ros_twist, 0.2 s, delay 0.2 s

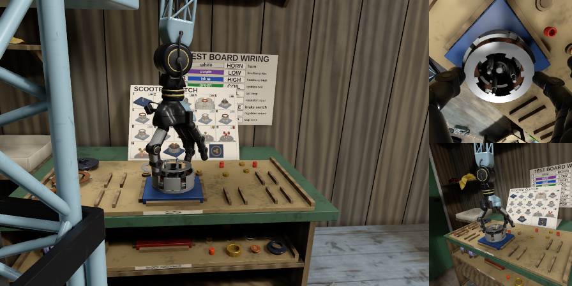R 528 -66 103, 1 -1 -100, 89 -46 2, 98, tips 0 -63 176, 30 100 173, 0 58 178, -30 101 173. Camera -281 -303 405, 95 15 -28, 16 -99 4

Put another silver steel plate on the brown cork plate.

twist: {linear: {x: 0.002, y: -0.001, z: -0.002}, angular: {x: 0.00, y: 0.00, z: 0.00}}
gripper: {position: 0.084}
thumb: {thumb_x: 0.000, thumb_y: 0.000, thumb_z: 0.000}
index: {index_x: 0.000, index_y: 0.000, index_z: 0.000}
middle: {middle_x: 0.000, middle_y: 0.006, middle_z: 0.000}
ring: {ring_x: 0.000, ring_y: 0.000, ring_z: 0.000}
